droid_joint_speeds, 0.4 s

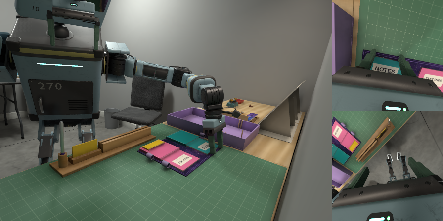R joints 157 -1 -86 72 -56 104 -102, 426 65 359, 0 0 -100, 0 -100 0, 110. L joints 103 71 -76 80 75 -74 40, 560 570 19, 23 14 -96, 50 -87 0, 64. Torso joints 351. Base. Camera 1132 83 359, -88 39 -28, 38 92 10

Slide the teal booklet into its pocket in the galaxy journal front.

[0.00, 0.00, 0.00, 0.00, 0.00, 0.00, 0.00, 0.00, 0.00, 0.03, 0.01, 0.08, -0.01, -0.02, 0.06, 0.42, 0.000, 0.000, 0.000, 0.000]
